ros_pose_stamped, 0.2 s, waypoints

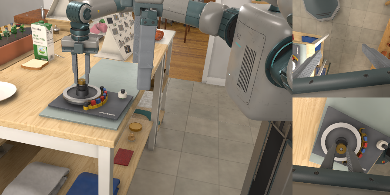R 636 -263 100, 0 0 -100, -100 7 0, 31. L 459 243 353, 0 0 -100, 0 100 0, 128. Base. Camera 514 784 565, -12 -88 -45, -99 9 7
right_pose: {position: {x: 0.6356, y: -0.2629, z: 0.1001}, orientation: {x: 0.683, y: -0.730, z: -0.001, w: 0.002}}
right_gripper: {position: 0.0307}
left_pose: {position: {x: 0.4592, y: 0.2426, z: 0.3527}, orientation: {x: 0.001, y: -1.000, z: 0.000, w: 0.001}}
left_gripper: {position: 0.1280}
base: {forward: 0.0000, left: 0.0000, turn_left: 0.000}

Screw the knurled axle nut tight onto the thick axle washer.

right_pose: {position: {x: 0.6356, y: -0.2629, z: 0.1004}, orientation: {x: 0.674, y: -0.739, z: -0.002, w: 0.002}}
right_gripper: {position: 0.0002}
left_pose: {position: {x: 0.4591, y: 0.2425, z: 0.3528}, orientation: {x: 0.001, y: -1.000, z: 0.000, w: 0.001}}
